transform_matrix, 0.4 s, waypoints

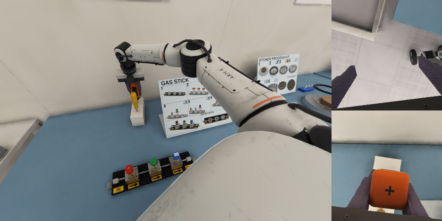R 687 -299 998, 25 -16 -95, -54 -84 0, 42. L 329 501 1210, 0 0 -100, 0 -100 0, 128. Base. Head -41 41. Camera 133 -56 1366, 56 -50 -66, -66 -75 0
right matrix: 0.804 -0.539 0.251 0.687 -0.515 -0.842 -0.158 -0.299 0.297 -0.003 -0.955 0.998; gripper: 0.042
left matrix: 1.000 0.000 0.000 0.329 0.000 -1.000 -0.001 0.501 0.000 0.001 -1.000 1.210; gripper: 0.128
base: 0.000 0.000 0.000
head: -0.721 0.722

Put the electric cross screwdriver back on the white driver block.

right matrix: 0.800 -0.547 0.246 0.687 -0.522 -0.837 -0.162 -0.300 0.294 0.001 -0.956 0.999; gripper: 0.058
left matrix: 1.000 0.000 0.000 0.329 0.000 -1.000 -0.001 0.501 0.000 0.001 -1.000 1.209
base: -0.001 0.000 0.000
head: -0.720 0.721
